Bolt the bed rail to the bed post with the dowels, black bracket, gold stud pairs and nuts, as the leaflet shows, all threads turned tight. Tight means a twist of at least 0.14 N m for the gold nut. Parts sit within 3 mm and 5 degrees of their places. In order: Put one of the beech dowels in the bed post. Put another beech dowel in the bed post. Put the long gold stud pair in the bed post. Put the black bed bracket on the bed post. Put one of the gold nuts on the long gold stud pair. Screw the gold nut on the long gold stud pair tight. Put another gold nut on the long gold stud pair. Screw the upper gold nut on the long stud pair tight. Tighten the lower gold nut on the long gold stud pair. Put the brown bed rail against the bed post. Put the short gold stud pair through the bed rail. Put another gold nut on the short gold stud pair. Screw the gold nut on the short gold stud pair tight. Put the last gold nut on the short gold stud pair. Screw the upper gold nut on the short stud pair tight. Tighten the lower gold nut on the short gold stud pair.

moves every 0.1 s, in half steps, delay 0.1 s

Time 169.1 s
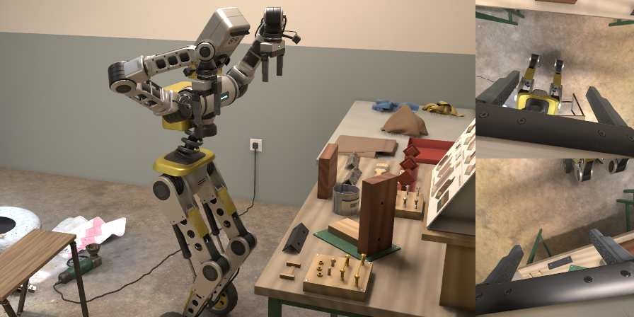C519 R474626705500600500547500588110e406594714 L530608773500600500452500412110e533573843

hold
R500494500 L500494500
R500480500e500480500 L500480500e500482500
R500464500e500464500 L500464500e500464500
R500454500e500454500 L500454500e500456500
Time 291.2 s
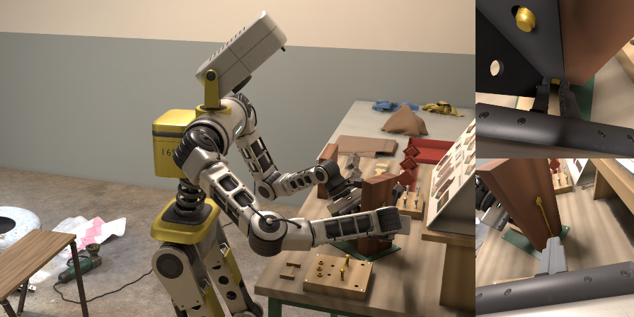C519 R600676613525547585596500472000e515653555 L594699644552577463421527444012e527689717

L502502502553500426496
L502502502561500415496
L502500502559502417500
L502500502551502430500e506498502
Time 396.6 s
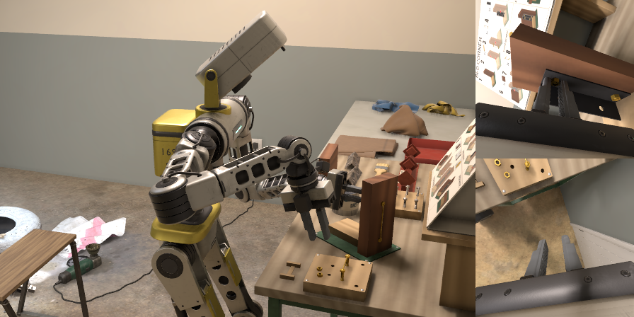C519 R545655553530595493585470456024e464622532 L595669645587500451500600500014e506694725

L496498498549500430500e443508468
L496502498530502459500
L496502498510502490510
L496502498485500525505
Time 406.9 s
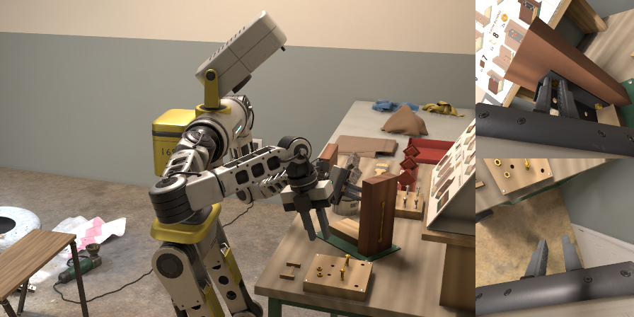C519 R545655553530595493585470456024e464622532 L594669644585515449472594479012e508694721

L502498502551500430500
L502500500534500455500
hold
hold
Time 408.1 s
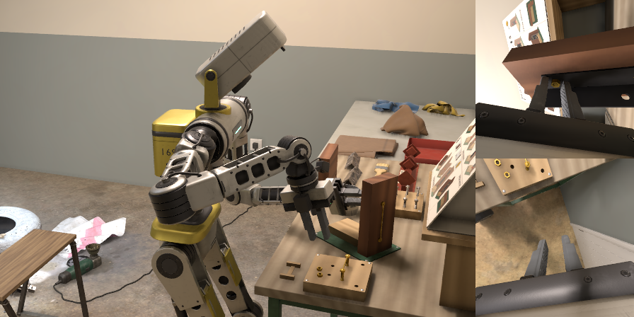C519 R545655553530595493585470456024e464622532 L595669644585484449531593521018e498695721

L496504496447500578500
L498502498447500578500
L502502500447500576500
L504502502462502554500
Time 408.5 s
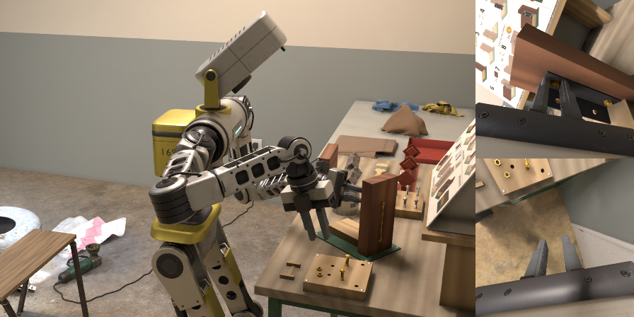C519 R545655553530595493585470456024e464622532 L594669644586513450475595482018e506694722

L502500500485502523489
hold
hold
hold
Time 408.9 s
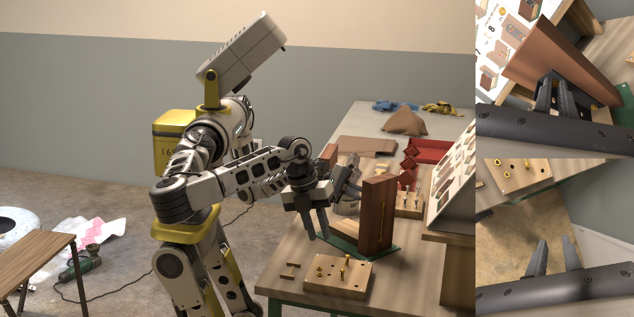C519 R545655553530595493585470456024e464622532 L594669644582521447459587471012e509694721

hold
L502500500515500477500
L502500500536500446500
L500500500536500450500
L500500498517500477500
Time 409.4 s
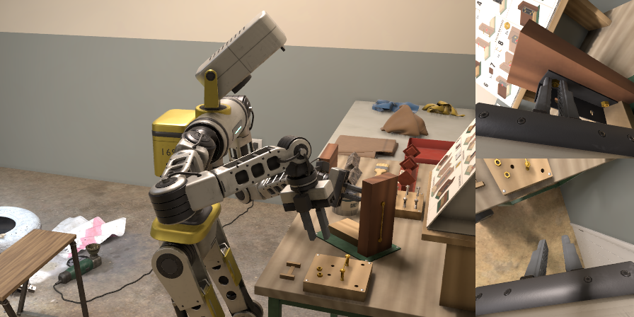C519 R545655553530595493585470456024e464622532 L595669644586509450481597486012e507694722

hold
hold
hold
L502500500523500469500
L502498500543500438500
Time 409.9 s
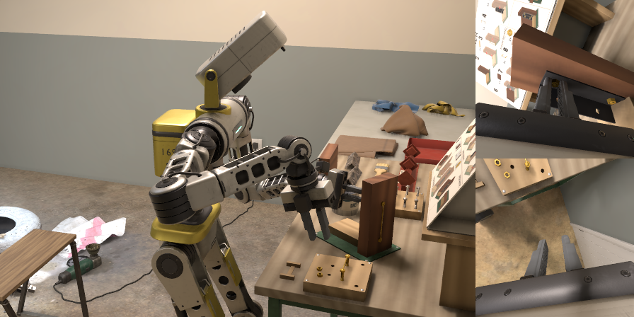C519 R545655553530595493585470456024e464622532 L595669644587507450486598490012e506694723

L502498500551500428500
L502496500549500430500
L500500500534500453500
L500500500511498484510
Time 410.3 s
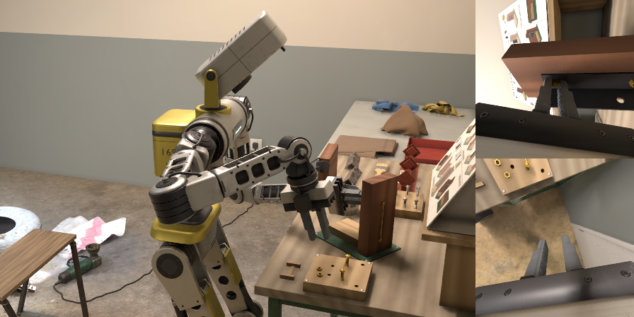C519 R545655553530595493585470456024e464622532 L595669644584483448534591523012e500695723

L500498500483498523506
L498500498460498556500
L498504496451500574500
L496502496447500578500
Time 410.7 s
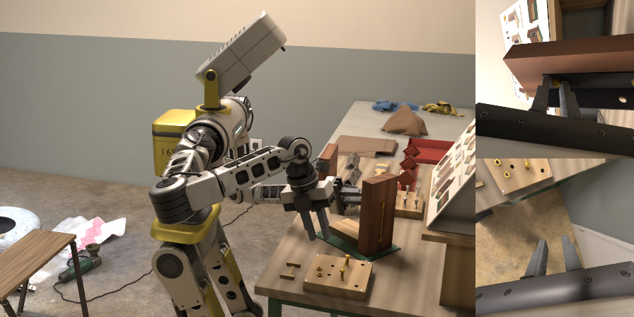C519 R545655553530595493585470456024e464622532 L594669644586488450523596516018e502695724

L498502496447502578500
L504502502447500576500
L506502502464500552500
L502502500487500521489
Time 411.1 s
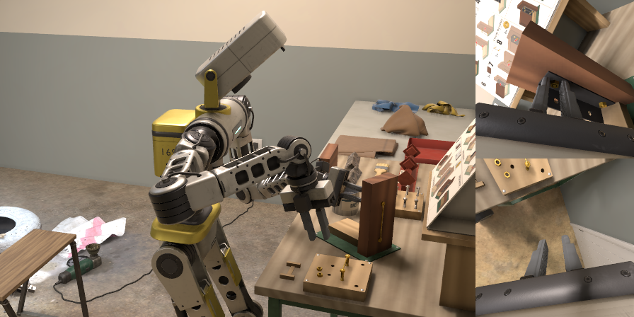C519 R545655553530595493585470456024e464622532 L594669644584517449467591476018e508694722

L502500500498500504500
L502500500
hold
L502500500502500496500
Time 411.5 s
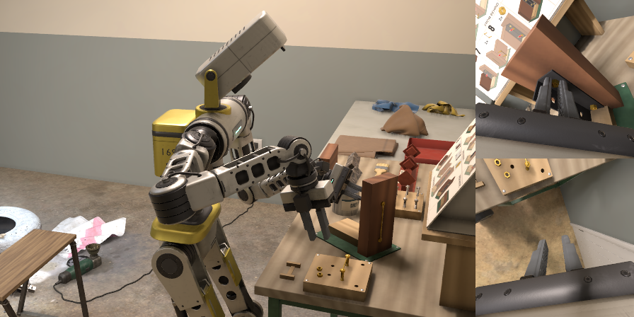C519 R545655553530595493585470456024e464622532 L594669644582522448458586471012e510694721

L502500500517500473500
L504500500538500446500
L504500500549500432500e477502519
L504500500549500430500
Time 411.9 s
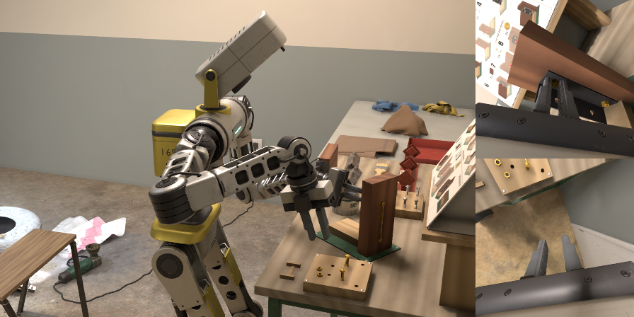C519 R545655553530595493585470456024e464622532 L594669644586509451483598488012e508694723

L502500500536500450500
hold
hold
L502500500500500500500
